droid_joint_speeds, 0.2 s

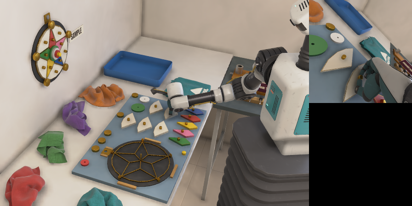R joints -10 42 84 7 -85 108, 274 -602 825, 0 0 -100, -27 -96 0, 4, tips 17 32 107, 18 58 108, 6 43 74, -10 40 66, -21 39 60. Torso joints 439. Base. Camera 621 958 1938, -14 -82 -55, -99 13 5

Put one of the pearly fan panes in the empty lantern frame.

[-0.09, 0.09, 0.17, 0.07, -0.04, 0.00, 1.00, 0.003, 0.030, -0.011, 0.006, -0.025, -0.011, 0.000, 0.000, -0.008, 0.000, 0.000, -0.008, 0.006, -0.002, -0.014, 0.000, 0.000, 0.000, 0.00]
